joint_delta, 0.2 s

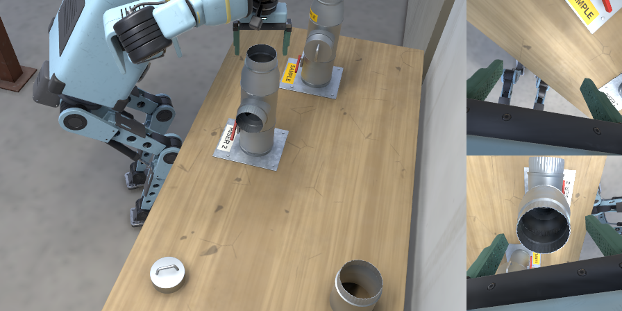R joints 44 128 11 110 132 -96 127, 362 -418 370, 0 -2 -100, -97 24 -1, 110. L joints 138 6 -84 90 104 -97 86, 457 -42 236, 0 0 -100, 0 -100 0, 110. Torso joints 304. Base. Camera 48 -1400 1160, 16 63 -76, 97 -23 1

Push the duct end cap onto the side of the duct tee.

R593482437481487437512500 L500499500499500500500500 B500500500
